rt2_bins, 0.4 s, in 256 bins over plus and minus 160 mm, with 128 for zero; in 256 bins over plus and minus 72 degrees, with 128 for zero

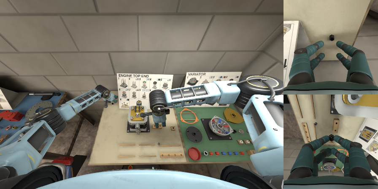R 348 -102 997, 2 -17 -98, 100 9 0, 8, tips 18 -10 131, 19 14 131, -19 6 129, -19 -5 129. L 605 257 845, 34 -2 -94, 6 100 0, 29, tips 19 21 131, 19 -25 131, -19 -24 131, -19 24 131. Base. Head 0 52. Camera 130 0 1525, 62 0 -79, 0 -100 0

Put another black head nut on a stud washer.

0 144 174 159 128 128 142 255 128 128 128 128 128 128 128 128 128 128 128 128 128 128 128 128 128 128 208 128 126 128 128 127 128 128 127 128 128 128 128 128 128 128 128 128
